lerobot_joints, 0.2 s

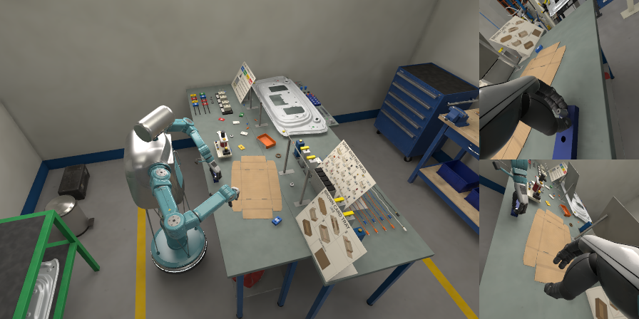R joints 75 84 -68 114 105 -60 -26, 412 -335 248, 0 0 -100, 62 78 0, 40, tips 15 19 124, 24 74 125, 7 74 125. L joints 53 42 -85 116 35 -50 30, 375 70 33, 0 0 -100, -61 80 0, 16, tips 15 -30 124, 24 -61 125, 6 -60 125. Torso joints 385. Base. Camera 213 -1251 1466, 18 70 -69, 97 -25 0
{"right_j1.pos": 75.0, "right_j2.pos": 84.1, "right_j3.pos": -67.9, "right_j4.pos": 114.0, "right_j5.pos": 104.6, "right_j6.pos": -59.6, "right_j7.pos": -25.5, "right_grip.pos": 42, "right_thumb_x.pos": 14.5, "right_thumb_y.pos": 19.1, "right_thumb_z.pos": 124.2, "right_index_x.pos": 23.9, "right_index_y.pos": 74.1, "right_index_z.pos": 125.3, "right_middle_x.pos": 6.7, "right_middle_y.pos": 73.9, "right_middle_z.pos": 124.8, "left_j1.pos": 53.1, "left_j2.pos": 42.0, "left_j3.pos": -84.6, "left_j4.pos": 116.4, "left_j5.pos": 35.3, "left_j6.pos": -50.2, "left_j7.pos": 29.6, "left_grip.pos": 17, "left_thumb_x.pos": 15.1, "left_thumb_y.pos": -29.8, "left_thumb_z.pos": 124.3, "left_index_x.pos": 23.6, "left_index_y.pos": -61.2, "left_index_z.pos": 125.3, "left_middle_x.pos": 6.4, "left_middle_y.pos": -60.2, "left_middle_z.pos": 125.2, "t1.pos": 384.5, "forward.pos": 0.0, "left.pos": 0.0, "turn_left.pos": 0.0}

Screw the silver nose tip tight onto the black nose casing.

{"right_j1.pos": 75.0, "right_j2.pos": 84.1, "right_j3.pos": -67.9, "right_j4.pos": 113.9, "right_j5.pos": 104.6, "right_j6.pos": -59.6, "right_j7.pos": -25.5, "right_grip.pos": 42, "right_thumb_x.pos": 14.7, "right_thumb_y.pos": 19.6, "right_thumb_z.pos": 124.2, "right_index_x.pos": 23.9, "right_index_y.pos": 73.7, "right_index_z.pos": 125.3, "right_middle_x.pos": 6.7, "right_middle_y.pos": 73.6, "right_middle_z.pos": 124.8, "left_j1.pos": 52.9, "left_j2.pos": 42.1, "left_j3.pos": -84.7, "left_j4.pos": 116.1, "left_j5.pos": 35.2, "left_j6.pos": -49.9, "left_j7.pos": 29.4, "left_grip.pos": 1, "left_thumb_x.pos": 15.2, "left_thumb_y.pos": -32.1, "left_thumb_z.pos": 124.0, "left_index_x.pos": 23.6, "left_index_y.pos": -60.8, "left_index_z.pos": 125.2, "left_middle_x.pos": 6.4, "left_middle_y.pos": -59.1, "left_middle_z.pos": 124.9, "t1.pos": 384.4, "forward.pos": 0.0, "left.pos": 0.0, "turn_left.pos": 0.0}
